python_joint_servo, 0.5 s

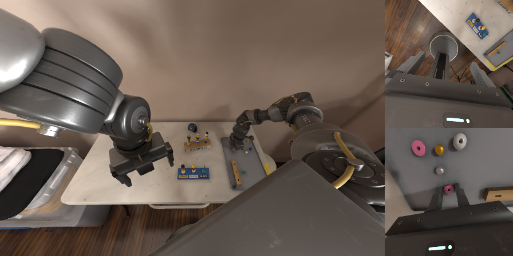R joints 68 58 -115 77 -44 -3 39, 433 -525 18, 0 0 -100, -95 30 0, 30. L joints 144 -6 -114 126 -35 27 -136, 316 -10 430, 0 0 -100, 0 -100 0, 110. Torso joints 824. Base. Camera 120 -38 780, 60 -32 -73, -47 -88 0
right.servo_j([1.180, 1.009, -2.012, 1.346, -0.770, -0.044, 0.676])
right.gripper.move(0.030)
left.servo_j([2.507, -0.111, -1.991, 2.197, -0.604, 0.477, -2.365])
left.gripper.move(0.110)
torso.move(0.824)
base.move(0.000, 0.000, 0.000)

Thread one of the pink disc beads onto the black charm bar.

right.servo_j([1.207, 1.031, -2.006, 1.384, -0.799, -0.054, 0.683])
right.gripper.move(0.000)
left.servo_j([2.508, -0.111, -1.990, 2.198, -0.604, 0.476, -2.364])
